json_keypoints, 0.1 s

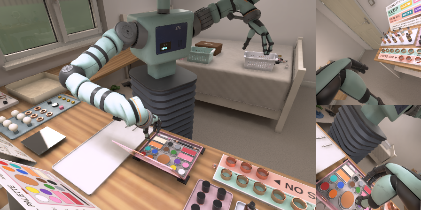R 378 -303 167, -1 4 -100, -43 90 4, 39, tips 12 14 105, 20 65 105, 5 65 105. L 418 176 411, 0 0 -100, -100 0 0, 81, tips 13 10 103, 18 -89 104, 3 -90 105. Base. Camera 863 -554 642, -73 43 -53, 53 85 -4
{"right": {"points": [379.9, -307.6, 286.7, 390.6, -329.8, 165.6, 365.6, -277.0, 167.9], "thumb": [12.4, 13.7, 104.7], "index": [19.8, 64.8, 105.4], "middle": [5.2, 64.9, 105.1]}, "left": {"points": [417.9, 176.8, 530.7, 367.8, 176.5, 410.7, 468.4, 176.3, 410.8], "thumb": [12.7, 10.3, 103.3], "index": [17.8, -89.0, 104.3], "middle": [3.4, -89.5, 105.2]}, "base": [0.0, 0.0, 0.000]}

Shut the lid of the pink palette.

{"right": {"points": [405.9, -340.7, 319.0, 416.4, -361.7, 197.8, 391.5, -309.0, 200.5], "thumb": [12.5, 13.6, 104.7], "index": [19.8, 64.6, 105.4], "middle": [5.2, 65.0, 105.1]}, "left": {"points": [418.1, 177.0, 530.7, 367.9, 176.7, 410.6, 468.5, 176.5, 410.7]}, "base": [0.0, -0.2, 0.000]}
